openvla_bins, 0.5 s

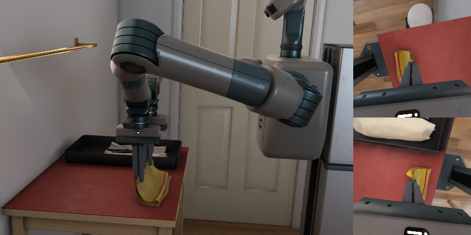R -99 154 1386, -1 97 22, 99 3 -10, 3. L -117 187 1239, 0 97 23, -99 -3 10, 3. Base. Camera 539, 3 -97 -23

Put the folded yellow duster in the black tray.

124 84 121 129 116 129 0 131 84 121 128 116 129 12 128 128 128
